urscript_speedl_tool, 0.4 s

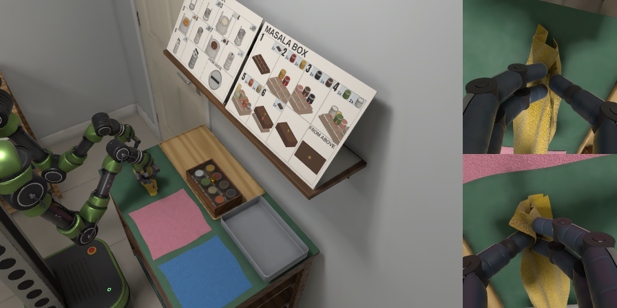R -362 1249 1039, 5 100 3, -89 6 -45, 0, tips 0 -15 143, 12 1 143, -12 -3 145. L -469 1249 1203, 4 100 3, 78 -5 63, 0, tips 0 17 144, 12 -2 144, -12 1 145. Base. Camera 1343, 0 72 69, 100 0 0

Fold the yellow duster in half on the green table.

speedl(in_tool([-0.007, -0.060, 0.061, -0.05, 0.01, -0.01]), a=5) # right
rq_move(255) # right
set_thumb([0.000, 0.000, 0.000]) # right
set_index([0.000, 0.000, 0.000]) # right
set_middle([0.000, 0.000, 0.000]) # right
speedl(in_tool([-0.007, 0.062, 0.062, 0.05, 0.00, 0.00]), a=5) # left
rq_move(255) # left
set_thumb([0.000, 0.000, 0.000]) # left
set_index([0.000, 0.000, 0.000]) # left
set_middle([0.000, 0.000, 0.000]) # left
set_base([0.000, 0.000, 0.000])
